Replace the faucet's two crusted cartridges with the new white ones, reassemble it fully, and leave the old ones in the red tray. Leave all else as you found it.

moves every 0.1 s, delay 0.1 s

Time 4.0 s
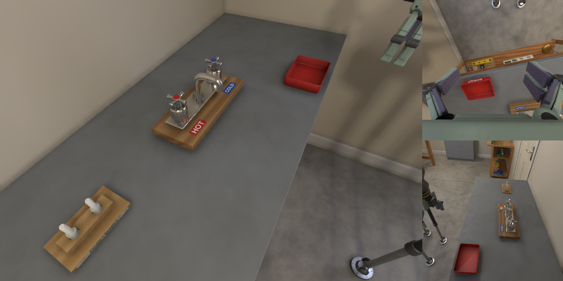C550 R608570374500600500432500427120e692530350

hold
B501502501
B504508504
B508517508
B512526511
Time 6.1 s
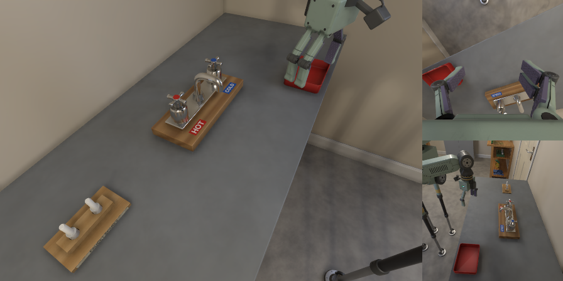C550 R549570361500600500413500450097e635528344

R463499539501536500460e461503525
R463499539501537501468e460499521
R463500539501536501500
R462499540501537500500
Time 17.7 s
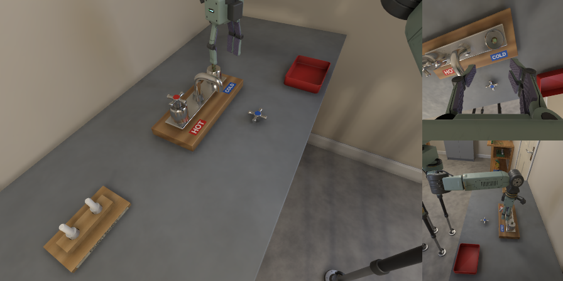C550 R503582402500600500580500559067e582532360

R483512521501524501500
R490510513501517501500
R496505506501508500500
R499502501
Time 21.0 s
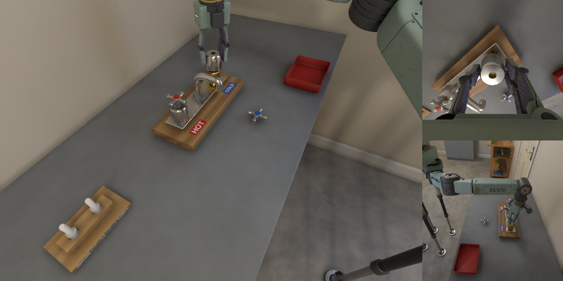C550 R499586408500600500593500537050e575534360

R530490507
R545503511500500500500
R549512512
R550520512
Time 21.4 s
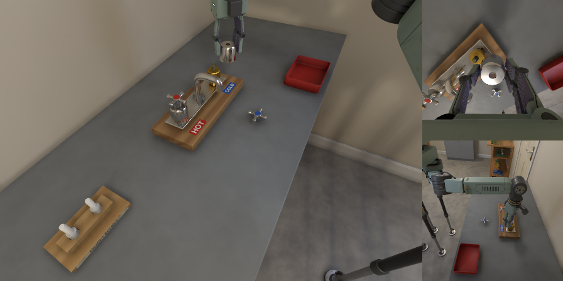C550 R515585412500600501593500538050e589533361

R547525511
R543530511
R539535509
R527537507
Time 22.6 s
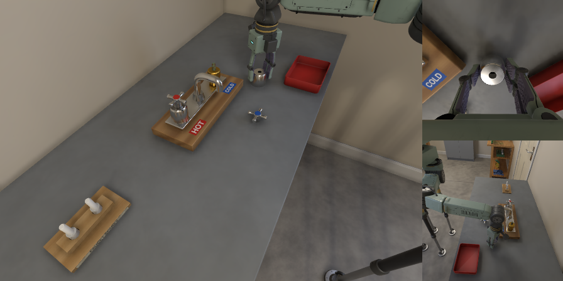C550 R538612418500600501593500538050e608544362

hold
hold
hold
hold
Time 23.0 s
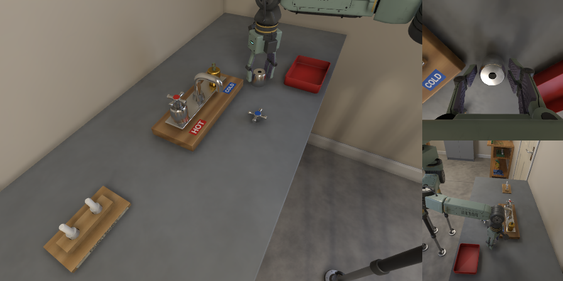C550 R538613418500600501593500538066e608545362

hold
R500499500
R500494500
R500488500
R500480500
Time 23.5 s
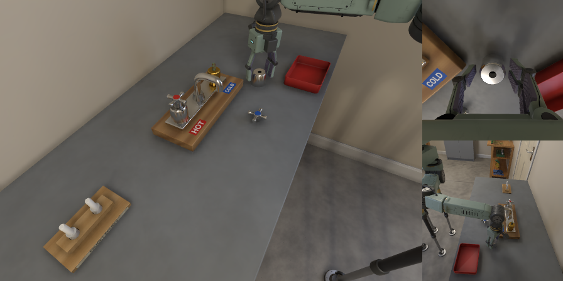C550 R538610418500600501593500538066e608543361

R499474499500503500500
R495471498500517500500
R488470497500532500500
R477472495500541500500
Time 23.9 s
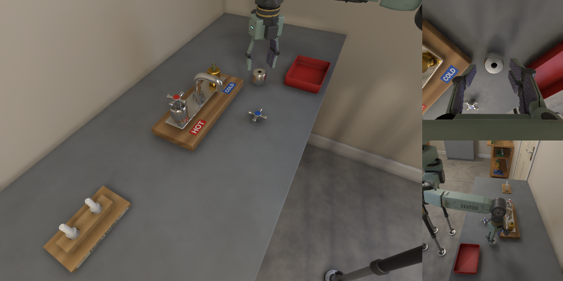C550 R535599417500600501599500515066e606537360

R467475492500545500500
R462481490500546500500
R460484490500546501500e468495502
R458487490500547501500e467502503
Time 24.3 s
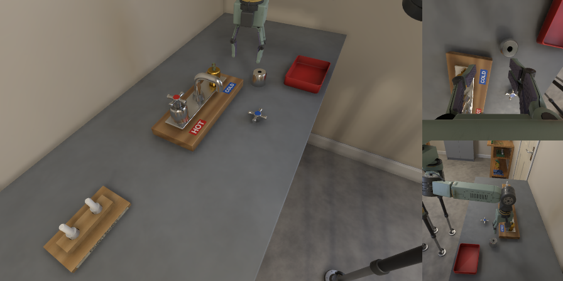C550 R520590413500600501587501451066e594532360

R459491490500546500500
R460494490500546500500
R464496491500543501500
R472499494500538501500
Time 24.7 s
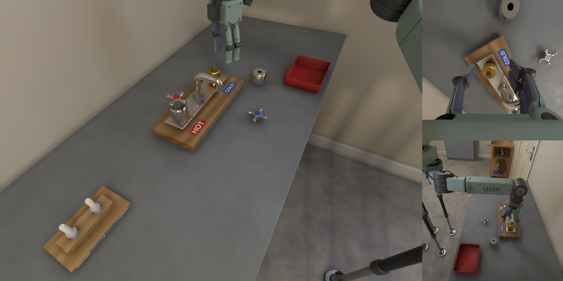C550 R504587409500600500540500408066e579531360

R480502496500533500500
R490503498500519500500
hold
hold
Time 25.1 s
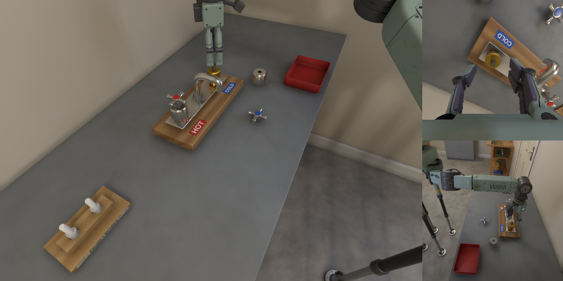C550 R498588408500600500510500400066e574531359

hold
R501510500500500500487
R501520500
R501529500
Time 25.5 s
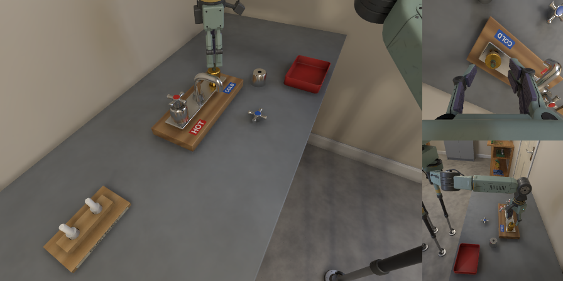C550 R499592408500600500510500400058e575532359

R500531500
R500525500
R500514501
R501506500
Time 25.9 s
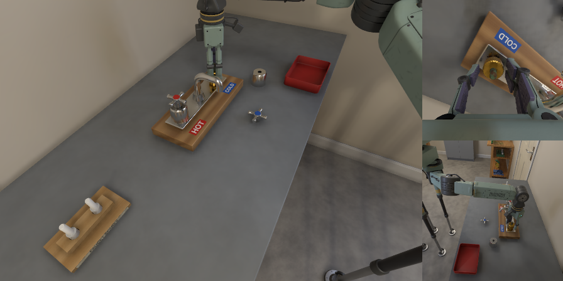C550 R499602408500600500510500400053e576537361

hold
R500500500
hold
R500499500500500500476
R500500500
hold
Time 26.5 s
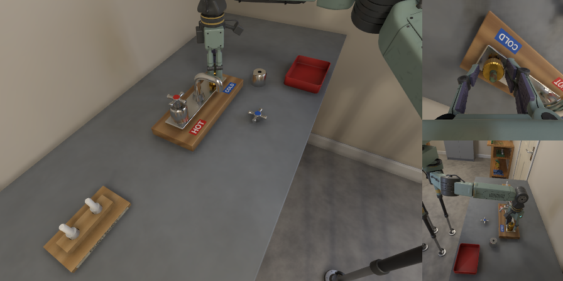C550 R499602408500600500510500400051e576537361

hold
hold
hold
hold
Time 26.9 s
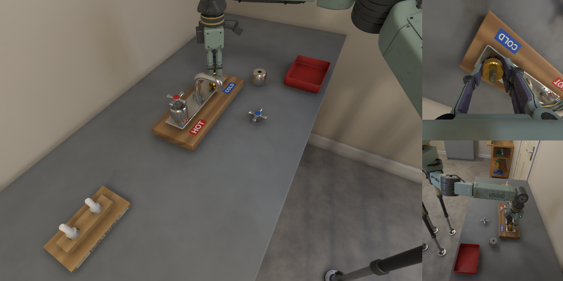C550 R499602408500600500510500400039e576537361

hold
R500500501500496500500
R500500501500476500500
R499500501500454500500
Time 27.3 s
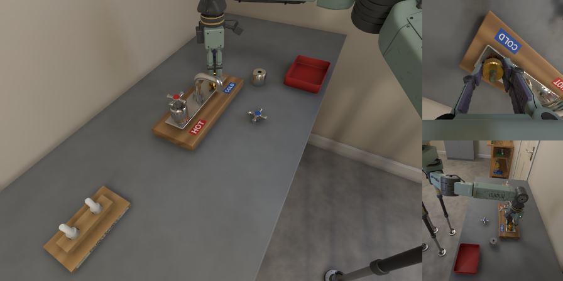C550 R499602408500600500515500401039e576537361

R499499501500441500500
R499499500500440500500
R500499500500439500500
R500499500500439500500
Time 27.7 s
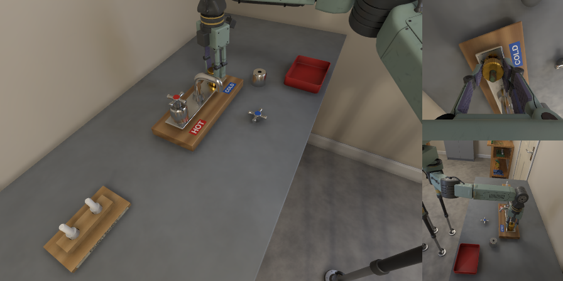C550 R499602408500600500582500443038e577540362

R500499500500440500500
R500499500500439500500
R500499500500440500500
R500499500500440500500
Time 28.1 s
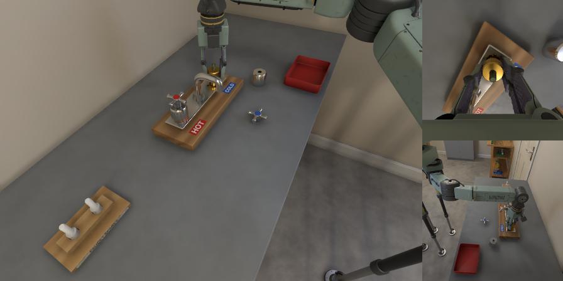C550 R499602408500600500596500527038e577543363

R500499500500440500500
R500499500500440500500
R500499500501440500500
R500499500501441500500
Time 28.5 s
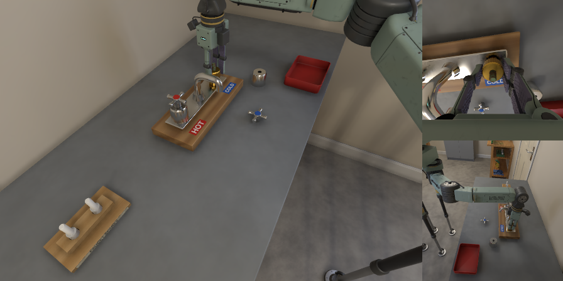C550 R499602408500600500542500591038e578545363

R500499500501440500500
R500499501501440500500
R500499501501440500500
R500499501501439500500
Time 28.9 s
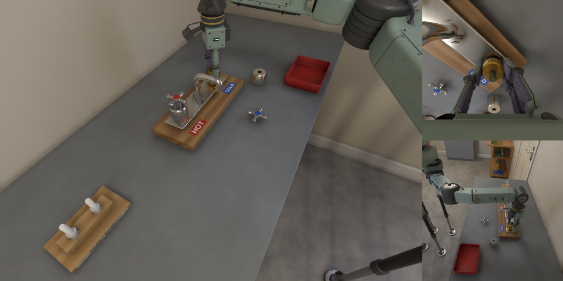C550 R499602408500600500458500591038e578547364

R500499501501441500500
R500498501501441500500
R500498501501440500500
R500498501501441500500
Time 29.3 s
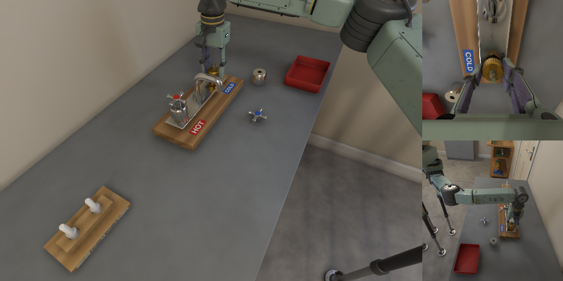C550 R499602408500600500404500527038e578549364

R500498501501439500500
R500498501501443500500
R500498501501463500500
hold
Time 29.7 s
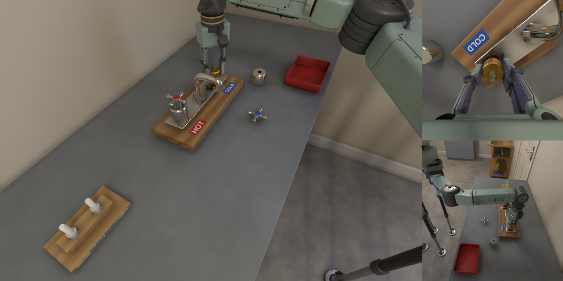C550 R499602408500600500414500449038e577550364

hold
hold
R500498501500501501510
R500498501500506501507
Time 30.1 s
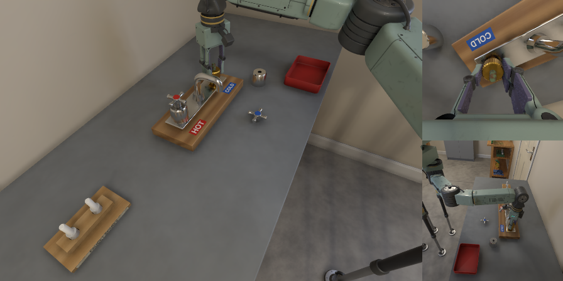C550 R499602408500600500417500445039e577550364

R500499500501526500500
R500501499500546500500
R500501499500557500500
R500501500500560500500
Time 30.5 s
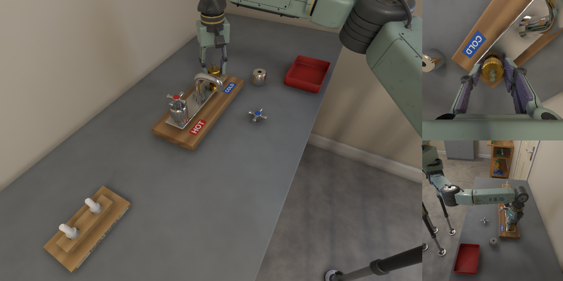C550 R499602408500600500400500497046e578549364

R500501500500560500500
R500500500500559501500
R500500500500560501500
R500500500500559500500
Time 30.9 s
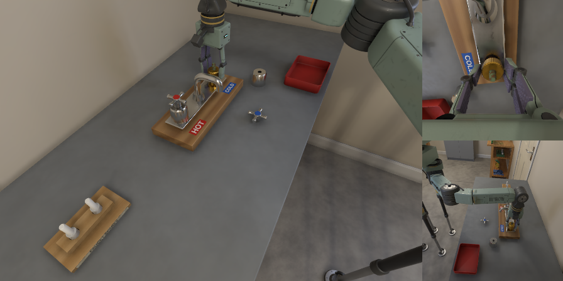C550 R499602408499600501434499575046e578547364

R500500500499559500500
R499500500500559500500
R500500500500561500500
R499500500500560501500
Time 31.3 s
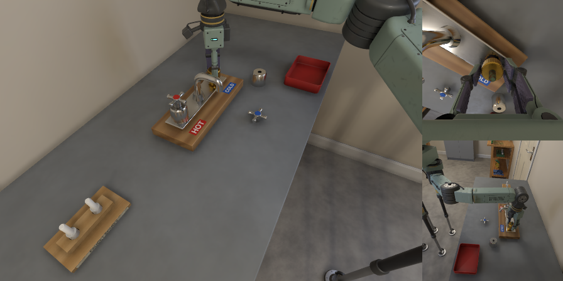C550 R499602408500600500514499599046e577545364

R500500500500559501500
R500500500500559500500
R500500500500560500500
R499500500500559500500
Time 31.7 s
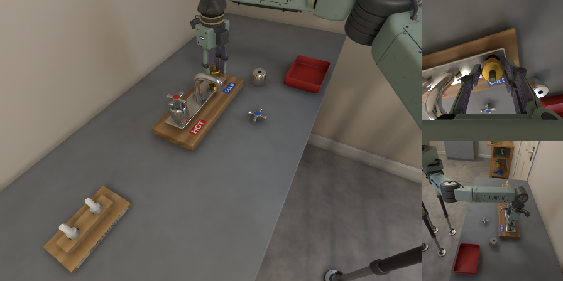C550 R499602408500600501584500554046e577543363

R500500500500559500500
R500500500500559501500
R500500500500560501500
R500499501500560500500
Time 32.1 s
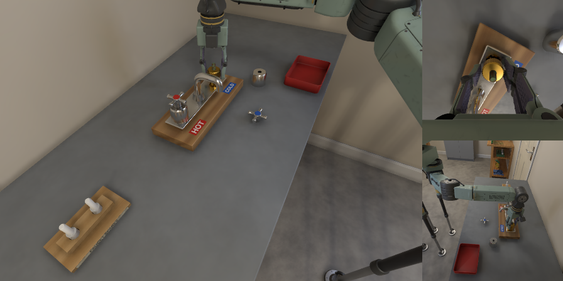C550 R499602408499600501596501471046e577541362

R500499500499559500500
R500500500499561500500
R500500500500561500500
R500500500500556500500
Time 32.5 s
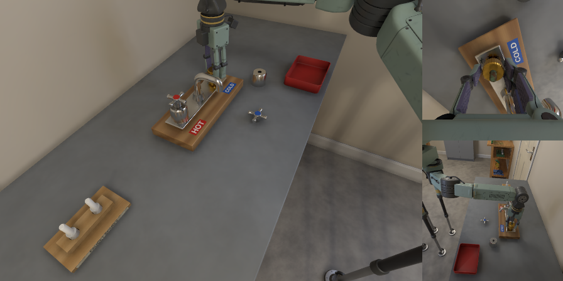C550 R499602408500600500541500409046e576538361

R501500500500536500500
R501500500500514500500
R500500500
hold
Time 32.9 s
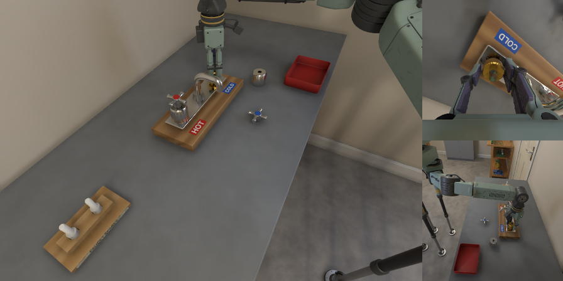C550 R499602408500600500510500400046e576537361

R500500500500500500484
R500500500
R500500500500498500500
R500500500500495500500
R500500501500490500500
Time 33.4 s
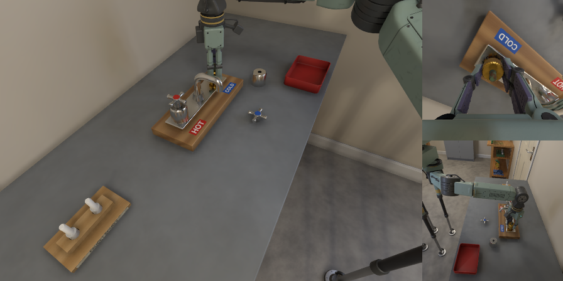C550 R499602408500600500513500401039e576537361

R500500501500472500500
R500500501500453500500
R500500501500443500500
R500500501500440500500
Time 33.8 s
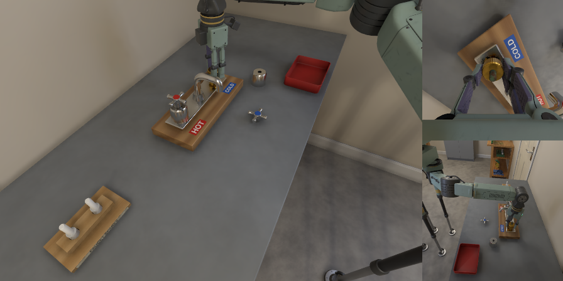C550 R499602408500600500564500423039e576539362

R500500501500440500500
R500499501500440500500
R500499501500440500500
R500499501500440500500
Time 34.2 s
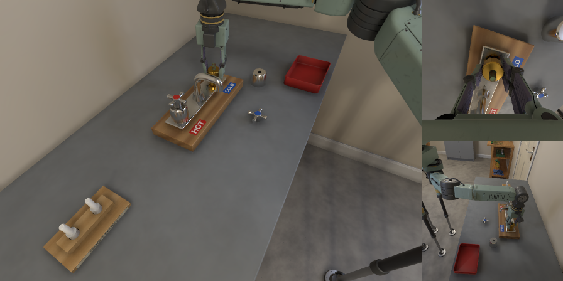C550 R499602408500600500600500499038e577541363

R500499501500441500500
R500499501500440500500
R500499500500441500500
R500499501500440500500
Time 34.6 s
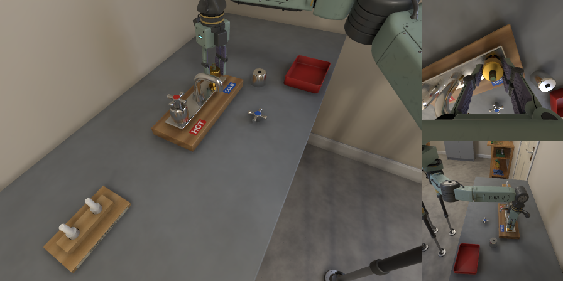C550 R499602408500600500567500574038e577544363

R500499501500440500500
R500499501500441500500
R500499501500441500500
R500499501500441500500
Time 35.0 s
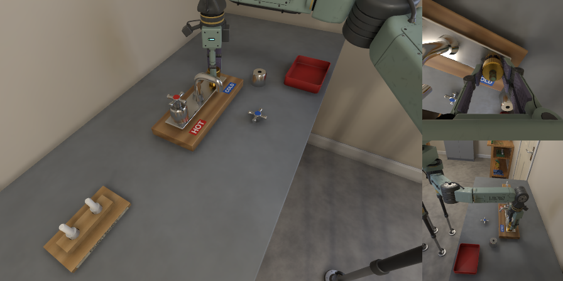C550 R499602408500600500487500599038e577546364

R500499501500441500500
R500499501500440500500
R500499501500441500500
R500499501500441500500
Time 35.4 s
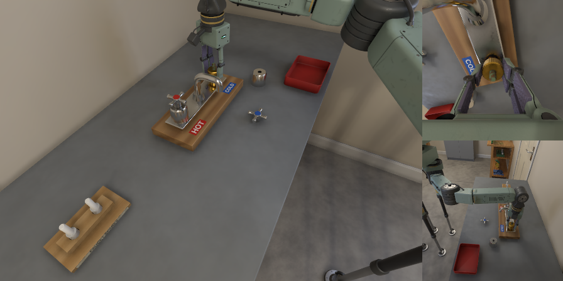C550 R499601408500600500416500555038e577548364

R500499501500441500500
R500499501500441500500
R500499501500440500500
R500498501500445500500
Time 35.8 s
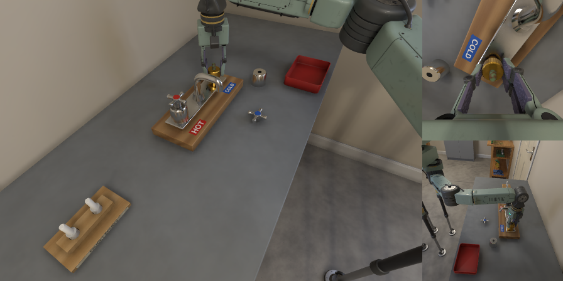C550 R499601408500600500404500473038e577549364

R500498501500465500500
R500499500500486500500
hold
hold
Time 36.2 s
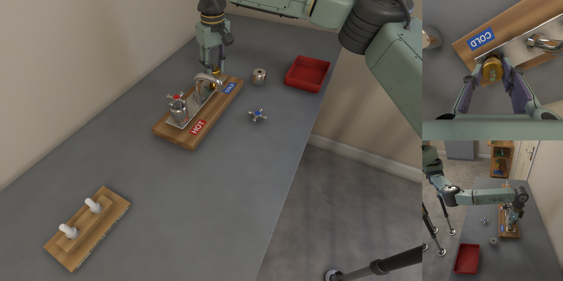C550 R499601408500600500417500444038e577550364

R500499500500501500510
R500499500500506500507
R500499500500526500500
R500500500500546500500
R500501500500557500500
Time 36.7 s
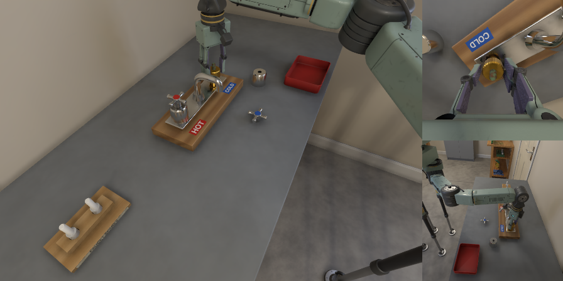C550 R499601408500600500406500467046e577549364

R500501500500559500500
R500501500500560500500
R500500500500561501500
R500500499500560501500
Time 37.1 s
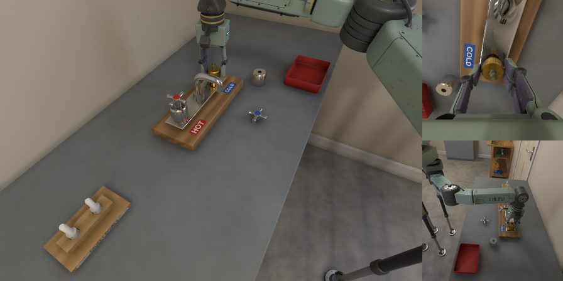C550 R499601408500600500413500549046e578548364

R500500500500560500500
R500500500500560500500
R499500500500561500500
R500500500500559500500
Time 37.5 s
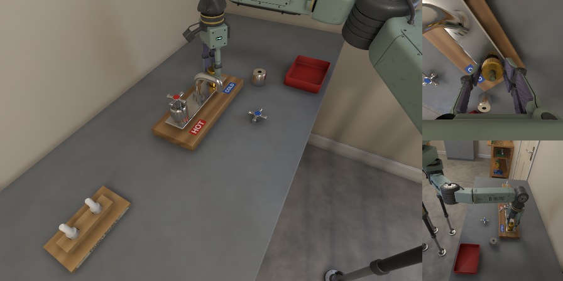C550 R499601408500600501481499598046e578546364

R500500500500559500500
R500500500500559501500
R499500500500560501500
R500500500500560500500
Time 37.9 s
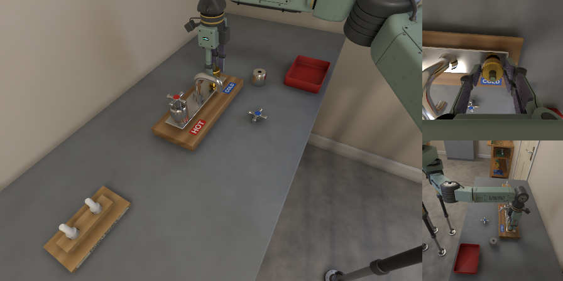C550 R499602408500600501562500578046e577544363

R499499500499560500500
R500500500500559500500
R500500500500561500500
R500500500500560500500
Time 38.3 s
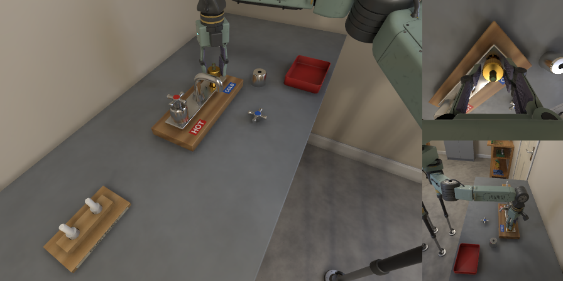C550 R499602408500600500600500503046e577541362

R500499501500559501500
R500500500500559501500
R501500500500559500500
R500500500500560500500
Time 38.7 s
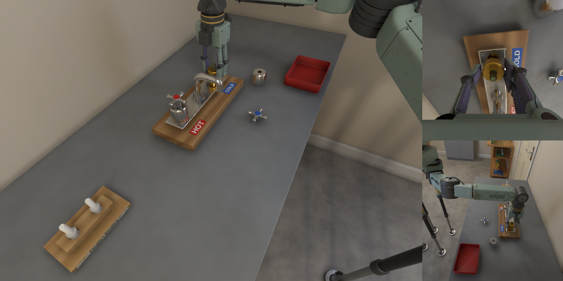C550 R499601408499600500568501426046e577538362

R500500501500556500500e498497499
R500500500499535500500
R500500500500514500500
hold
